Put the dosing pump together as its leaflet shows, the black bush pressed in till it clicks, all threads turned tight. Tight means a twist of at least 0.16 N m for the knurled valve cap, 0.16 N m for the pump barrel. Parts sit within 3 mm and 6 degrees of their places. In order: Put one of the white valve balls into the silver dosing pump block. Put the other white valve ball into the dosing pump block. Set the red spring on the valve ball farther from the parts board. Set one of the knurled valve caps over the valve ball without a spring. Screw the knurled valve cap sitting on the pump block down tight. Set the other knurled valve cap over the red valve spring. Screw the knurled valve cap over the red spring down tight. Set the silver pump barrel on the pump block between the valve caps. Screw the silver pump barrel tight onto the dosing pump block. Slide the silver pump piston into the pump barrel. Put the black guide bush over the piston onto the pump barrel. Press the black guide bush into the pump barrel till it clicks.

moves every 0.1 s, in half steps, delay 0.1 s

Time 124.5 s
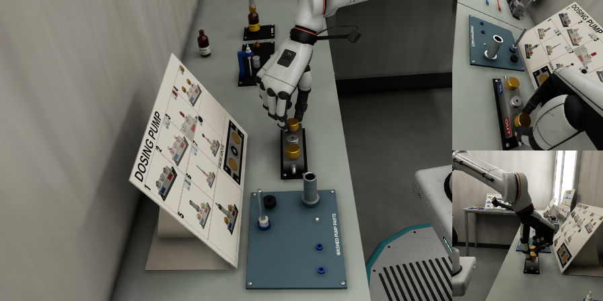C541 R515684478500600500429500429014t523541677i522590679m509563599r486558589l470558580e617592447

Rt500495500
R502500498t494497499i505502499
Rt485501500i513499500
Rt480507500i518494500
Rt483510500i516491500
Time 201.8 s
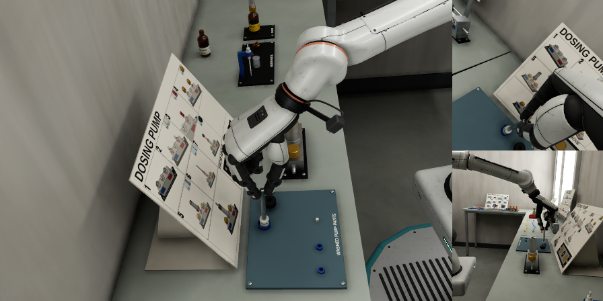C541 R493671409500600500401500484000t521549676i524574678m509562594r486558584l470558575e625591442

R503456506
R511432526502498500500
R520420549t502513496m500502498r500502498l500501499
R526422570500500500500
R530428582
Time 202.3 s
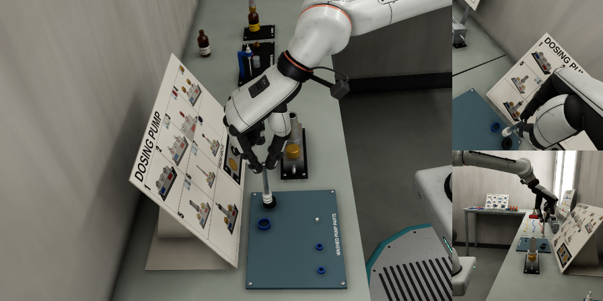C541 R496654418499600500401499483000t521549676i524575679m509564589r486560580l469560572e631591443

R534438589
R535444593
R535448595
R535452597
R537460603
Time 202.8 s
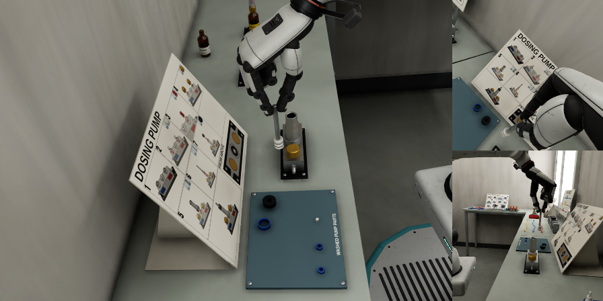C541 R504640440499600500401499483000t521549676i524575679m509565589r486560580l469560572e638592441

R537470603
R535486593
R530502582
R519520553
R507528525
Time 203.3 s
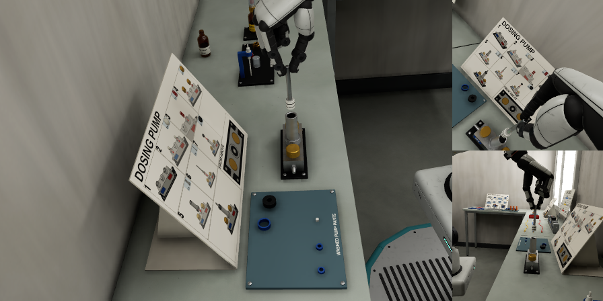C541 R513636464499600499401499483000t521549676i524575679m509565589r486560580l469560572e639593436

R502520508
hold
R502500502502500500500
hold
hold
